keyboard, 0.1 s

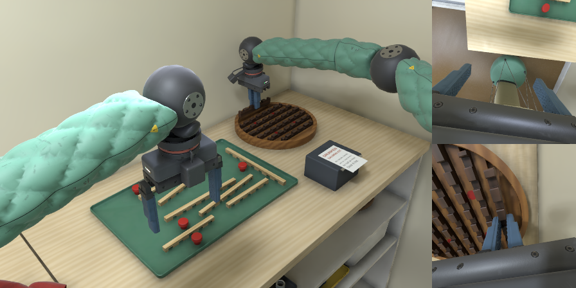R 113 708 1359, 6 100 5, -69 0 73, 11. L -69 472 537, 0 100 0, 81 0 59, 110. Camera 769, -2 54 84, 100 4 0

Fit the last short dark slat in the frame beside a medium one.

R> f2 s1 x11
